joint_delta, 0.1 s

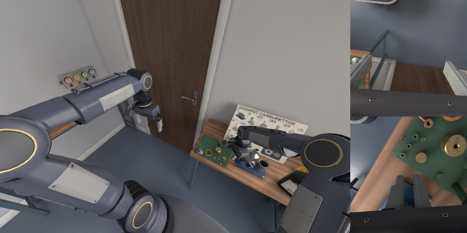R joints -15 47 -5 89 -22 49 81, 516 -116 85, 0 0 -100, 82 58 0, 13. L joints -7 -7 -8 102 -21 86 1, 331 315 338, 0 0 -100, 0 100 0, 110. Torso joints 525. Base. Camera 47 38 742, 66 32 -68, 44 -90 0

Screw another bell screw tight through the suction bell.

R502503517518479487441500 B500500500
